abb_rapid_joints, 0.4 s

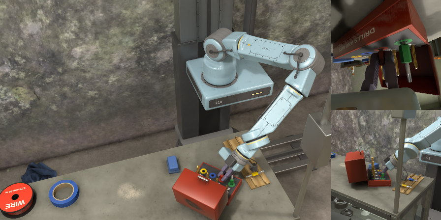R joints -33 72 -53 113 56 9 28, 551 -163 53, 16 -66 -73, 97 23 0, 12. Torso joints 493. Camera 1367 -521 1250, -71 14 -69, 25 96 -7
MoveAbsJ [-33.1,71.8,-53.0,112.7,56.1,9.0,27.9], vmax, fine, tool0;
g_MoveTo 12.3;
Set_torso [492.8];

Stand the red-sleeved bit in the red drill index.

MoveAbsJ [-33.1,72.0,-53.0,112.6,56.2,8.8,28.0], vmax, fine, tool0;
g_MoveTo 27.6;
